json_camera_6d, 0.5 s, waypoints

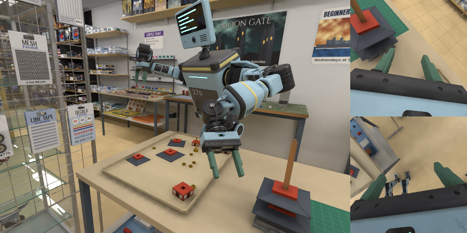R -239 -247 1218, -16 98 14, -58 -21 78, 110. L 149 158 497, 10 81 -57, -99 2 -15, 62. Base. Camera 386, 3 -97 -25
{"right": {"position": [-0.239, -0.247, 1.218], "rotation": [-0.794, -0.045, -0.606, -0.585, -0.214, 0.782], "gripper": 0.110}, "left": {"position": [0.149, 0.158, 0.497], "rotation": [0.113, -0.580, -0.807, -0.988, 0.019, -0.152], "gripper": 0.062}, "base": [0.000, 0.000, 0.000]}

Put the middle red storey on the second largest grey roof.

{"right": {"position": [-0.239, -0.247, 1.218], "rotation": [-0.794, -0.045, -0.606, -0.585, -0.214, 0.782], "gripper": 0.110}, "left": {"position": [0.074, 0.164, 0.529], "rotation": [-0.239, -0.598, -0.765, -0.917, -0.120, 0.381], "gripper": 0.062}, "base": [0.000, 0.000, 0.000]}
